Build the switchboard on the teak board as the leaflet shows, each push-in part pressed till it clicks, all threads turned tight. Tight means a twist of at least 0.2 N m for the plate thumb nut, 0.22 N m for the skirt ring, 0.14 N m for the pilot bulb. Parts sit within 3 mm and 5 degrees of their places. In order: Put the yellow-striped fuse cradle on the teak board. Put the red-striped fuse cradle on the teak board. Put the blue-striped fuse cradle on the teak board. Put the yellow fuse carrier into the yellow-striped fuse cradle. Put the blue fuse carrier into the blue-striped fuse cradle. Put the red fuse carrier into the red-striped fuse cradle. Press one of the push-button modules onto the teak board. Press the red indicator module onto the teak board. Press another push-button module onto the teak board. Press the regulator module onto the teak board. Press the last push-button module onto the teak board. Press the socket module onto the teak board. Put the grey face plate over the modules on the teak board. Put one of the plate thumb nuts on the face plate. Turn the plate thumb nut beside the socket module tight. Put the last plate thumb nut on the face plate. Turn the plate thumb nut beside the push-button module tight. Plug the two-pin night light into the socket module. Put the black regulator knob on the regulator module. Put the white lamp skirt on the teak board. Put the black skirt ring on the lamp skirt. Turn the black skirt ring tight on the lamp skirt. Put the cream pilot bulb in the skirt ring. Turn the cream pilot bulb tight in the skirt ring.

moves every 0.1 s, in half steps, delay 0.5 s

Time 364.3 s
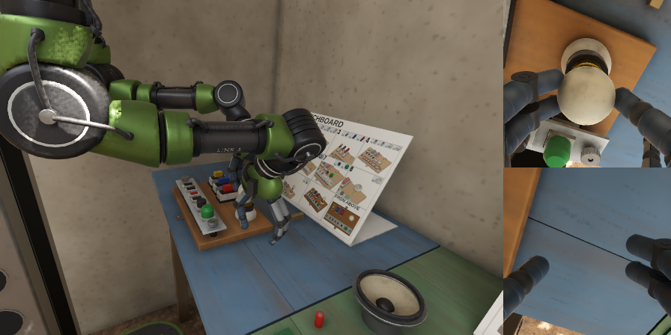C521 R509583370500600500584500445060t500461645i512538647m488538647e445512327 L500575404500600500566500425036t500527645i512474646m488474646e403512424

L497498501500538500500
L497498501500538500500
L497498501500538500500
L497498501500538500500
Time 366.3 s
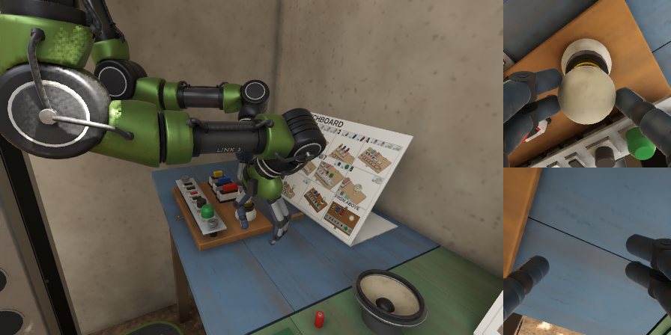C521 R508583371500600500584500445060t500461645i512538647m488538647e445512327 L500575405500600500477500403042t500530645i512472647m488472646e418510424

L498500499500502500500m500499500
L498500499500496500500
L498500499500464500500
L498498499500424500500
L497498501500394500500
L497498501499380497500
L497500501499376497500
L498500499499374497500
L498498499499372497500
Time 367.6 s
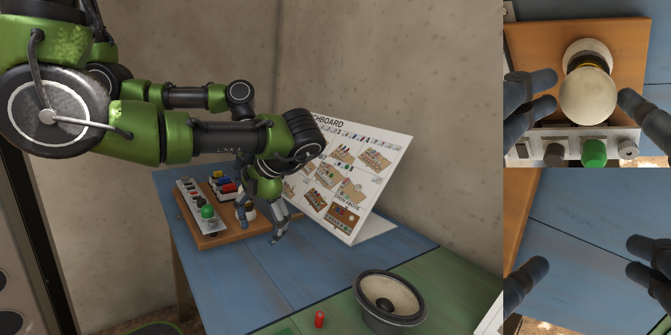C521 R508583371500600500584500445060t500461645i512538647m488538647e445512327 L500575405499600501541501409045t500531645i512469647m488469646e408512424

Lt500499500i500501500m500501500
Lt500494499i500503499m500504499
Lt500489498i500507498m500508498
Lt500484496i500512497m500512497
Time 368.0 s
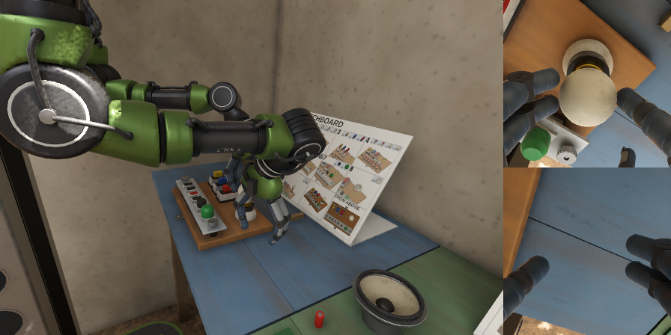C521 R508583371500600500584500445060t500461645i512538647m488538647e445512327 L501575405499600500588501453042t500531645i512472647m488472646e400513425

L498498499500502500500i500512496m500513496
L498498499500512500500t500486496i500514496m500514496
L496498498500522500500m500515496
L498498499500532500500
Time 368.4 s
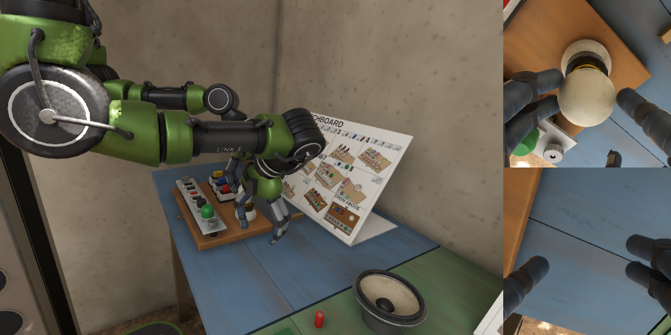C521 R508583371500600500584500445060t500461645i512538647m488538647e445512327 L501575405500600500592500460040t500531645i512474647m488473647e399513425

L498498499500536500500
L498498499500540500500
L496498498500540500500
L496498498500540500500
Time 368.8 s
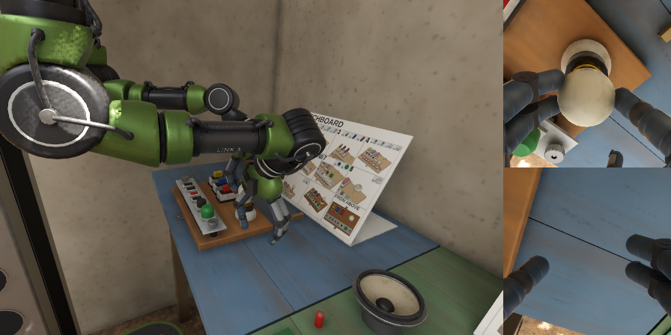C521 R508583371500600500584500445060t500461645i512538647m488538647e445512327 L501575405500600500591500457036t500527644i512475646m488474646e399513425

L496498498500538500500
L496498498500538500500
L496498498500538500500
L496498498499532502500
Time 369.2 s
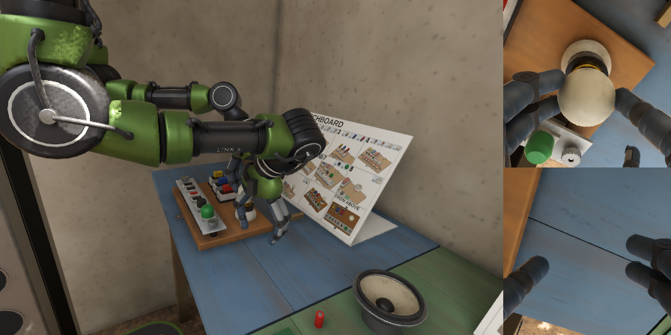C521 R508583371500600500584500445060t500461645i512538647m488538647e445512327 L501575405500600500580500440035t500527644i512475646m488474646e400513425

L496498498499524502500
L496498498499518502500
L496498498500514500500
L498498499500496500500
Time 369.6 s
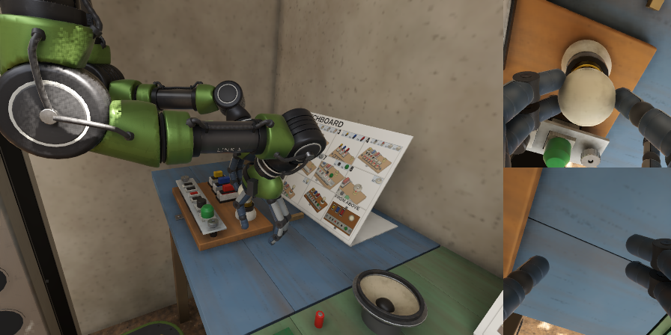C521 R509583371500600500584500445060t500461645i512538647m488538647e445512327 L501575405500600501566500425035t500527644i512476646m488475646e402513424

hold
hold
hold
hold
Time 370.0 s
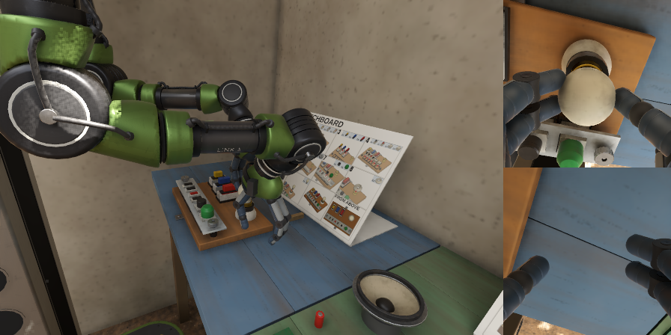C521 R509583371500600500584500445060t500461645i512538647m488538647e445512327 L501575405500600500556500417035t500527644i512476646m488475646e405512424

L498498499500510500500t500492498i500507498m500507498
L498498499500522500500t500499500i500501500m500501500
L498498499500530500500t500501500i500499500m500499500
L498500499500532500500t500503500i500498500m500497500
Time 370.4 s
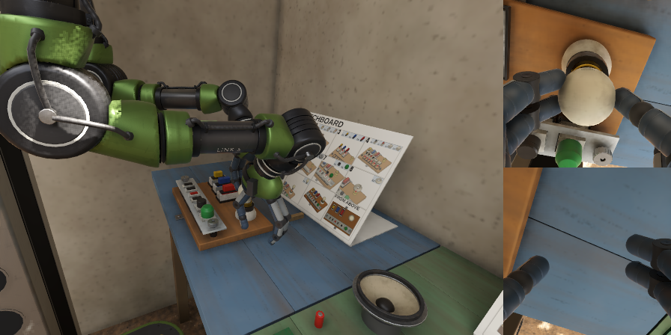C521 R508583371500600500584500445060t500461645i512538647m488538647e445512327 L501575405500600500558500418035t500527644i512476646m488475646e404512424

L498500499500524500500t500503500i500498500m500497500
hold
Lt500500499i500499500
Lt500499500
hold
